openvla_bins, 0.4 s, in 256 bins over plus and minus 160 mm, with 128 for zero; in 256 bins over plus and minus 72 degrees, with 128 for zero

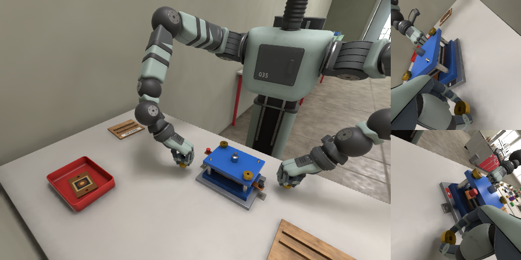R -40 106 617, -2 84 54, 98 12 -15, 10, tips 13 24 104, 13 56 105, 5 37 59, -8 34 53. L 274 159 561, -1 84 55, 99 10 -13, 11, tips 13 -22 104, 13 -54 105, 6 -37 58, -8 -34 52. Base. Camera 1239, 2 -84 -54

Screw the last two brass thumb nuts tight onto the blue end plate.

164 92 85 128 106 114 0 128 129 128 128 127 128 128 128 126 128 128 126 110 91 112 129 86 101 0 128 128 128 128 128 128 128 128 126 128 128 126 128 128 128
